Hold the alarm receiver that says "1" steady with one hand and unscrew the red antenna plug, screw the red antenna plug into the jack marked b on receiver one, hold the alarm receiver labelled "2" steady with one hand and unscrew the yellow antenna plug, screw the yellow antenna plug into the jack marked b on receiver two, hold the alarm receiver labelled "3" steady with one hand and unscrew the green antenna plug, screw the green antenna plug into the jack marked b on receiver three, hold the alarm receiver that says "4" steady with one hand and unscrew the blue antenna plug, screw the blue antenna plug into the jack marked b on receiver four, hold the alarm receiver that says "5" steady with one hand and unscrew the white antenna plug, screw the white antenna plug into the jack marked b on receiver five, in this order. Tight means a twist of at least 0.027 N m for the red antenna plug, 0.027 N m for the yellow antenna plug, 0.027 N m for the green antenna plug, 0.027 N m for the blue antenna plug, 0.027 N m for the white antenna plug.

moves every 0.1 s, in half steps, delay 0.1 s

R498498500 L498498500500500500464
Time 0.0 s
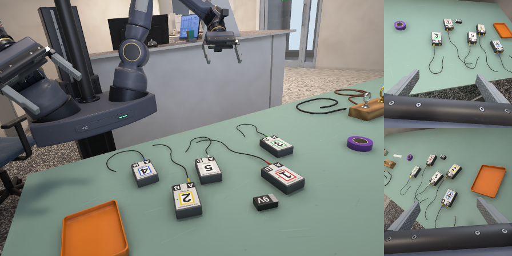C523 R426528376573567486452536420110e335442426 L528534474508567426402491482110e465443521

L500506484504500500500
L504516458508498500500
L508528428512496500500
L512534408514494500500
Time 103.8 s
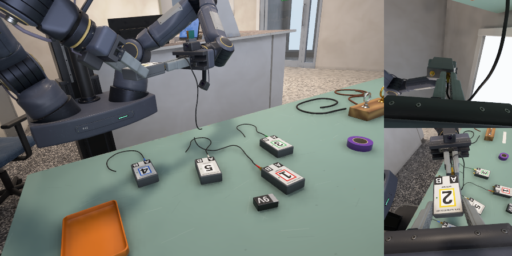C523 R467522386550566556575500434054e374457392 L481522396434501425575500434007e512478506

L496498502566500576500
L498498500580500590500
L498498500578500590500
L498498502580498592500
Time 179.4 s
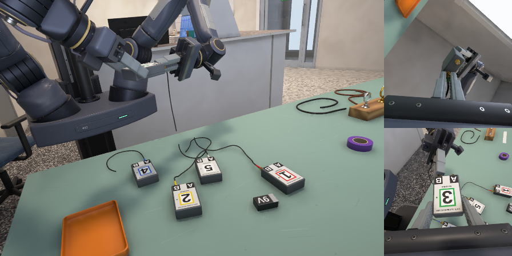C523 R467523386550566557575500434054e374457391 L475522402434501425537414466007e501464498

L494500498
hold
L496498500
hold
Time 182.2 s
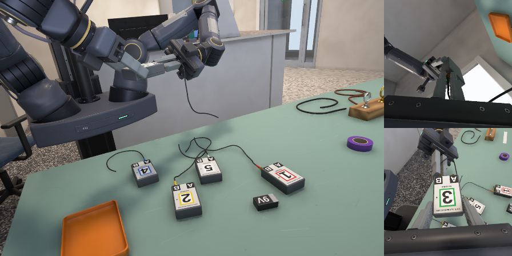C523 R467523386550566557575500434054e374457391 L475522402434501425565550443007e517492518

L498498504442500436500
L500498502468500462500
hold
L498498502498500498500
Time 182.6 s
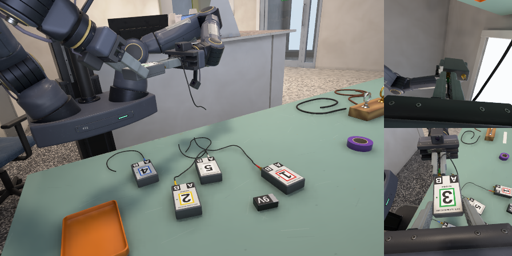C523 R467522386550566557575500434054e374457391 L475522402434501425575500434007e518498521

hold
hold
hold
L498498502500500500510
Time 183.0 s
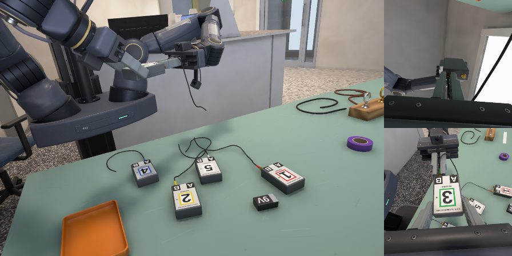C523 R467523386550566557575500434054e374457391 L475522402434501425575500434007e518498521

L498498502500500500507
hold
hold
L498500500510500512500
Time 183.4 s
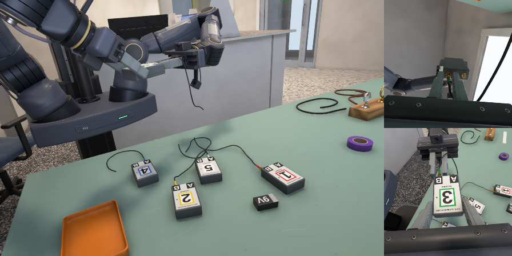C523 R467523386550566557575500434054e374457391 L475522402434501425575500434015e518498521

L498500500540500546500
L498498500566500576500
L496498502578500588500
L496498502578500590500
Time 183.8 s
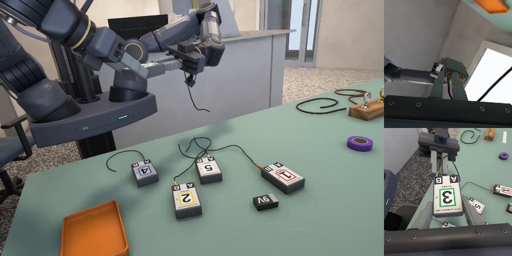C523 R467523386550566556575500434054e374457391 L475522402434501425565549443014e516490518

L498498500580498592500
L498498500580498592500
L498498500580500592500
L498500500578500590500
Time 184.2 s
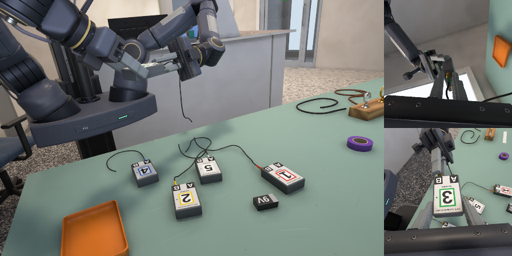C523 R467523386550566557575500434054e374457391 L475522402434501425512599490014e512480513

L498500500580500592500
L496498502580500592500
L496498502580500592500
L496498500580498590500
